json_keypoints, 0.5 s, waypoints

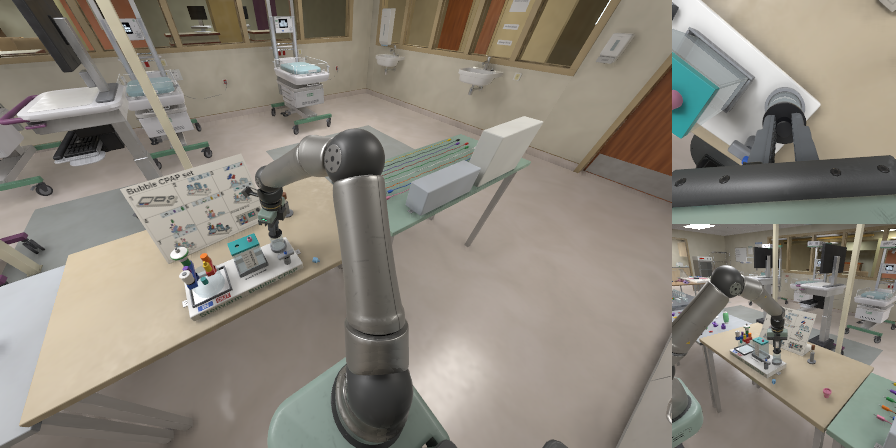R 606 -1 124, 9 10 -99, 71 -70 0, 16. Base. Camera 3 107 705, 61 -38 -69, -52 -85 0
{"arm": {"points": [594.9, -12.1, 243.4, 593.1, 12.1, 124.5, 618.9, -13.4, 124.4]}, "base": [0.0, 0.0, 0.000]}

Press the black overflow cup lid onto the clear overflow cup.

{"arm": {"points": [594.9, -12.1, 239.0, 598.9, 6.4, 120.1, 613.1, -7.7, 120.0]}, "base": [0.0, 0.1, 0.000]}
